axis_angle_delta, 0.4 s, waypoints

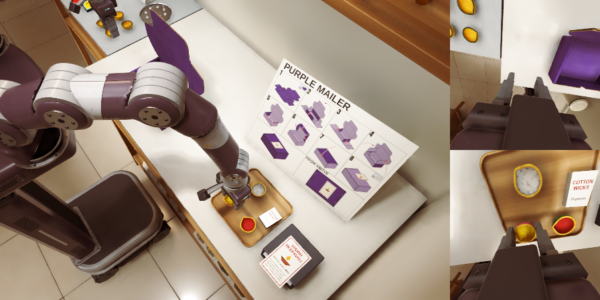R 387 -486 43, 0 1 -100, -1 -100 -1, 44. L 416 227 177, 0 0 -100, 0 -100 0, 44. Base. Camera 167 -734 917, 30 39 -87, 78 -62 -1

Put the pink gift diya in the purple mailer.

right position: 0.0 0.0 3.5; rotation: -0.39 0.90 -0.19 0.2; gripper: 4.1
left position: 0.0 0.0 0.0; rotation: -0.57 -0.74 0.36 0.3
base: 0.0 0.0 0.0
